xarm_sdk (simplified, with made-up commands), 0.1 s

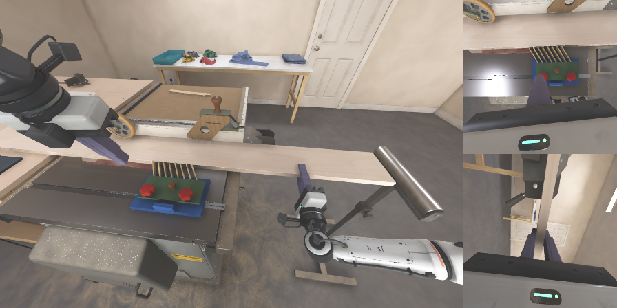R 527 -261 930, 99 -15 0, 0 0 100, 19. L 408 259 1114, 31 0 -95, 0 -100 0, 0. Base. Head 0 44. Camera 152 -1 1373, 72 0 -69, 0 -100 0
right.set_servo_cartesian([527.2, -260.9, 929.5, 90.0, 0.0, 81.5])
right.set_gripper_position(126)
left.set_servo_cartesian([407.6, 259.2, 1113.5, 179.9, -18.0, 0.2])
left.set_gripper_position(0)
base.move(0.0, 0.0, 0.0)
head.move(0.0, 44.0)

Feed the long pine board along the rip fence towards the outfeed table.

right.set_servo_cartesian([534.1, -208.2, 930.5, 90.0, -0.2, 83.0])
right.set_gripper_position(0)
left.set_servo_cartesian([407.8, 259.9, 1113.4, 179.8, -18.0, 0.3])
left.set_gripper_position(2)
base.move(-0.1, 0.0, 0.0)
head.move(0.1, 43.9)
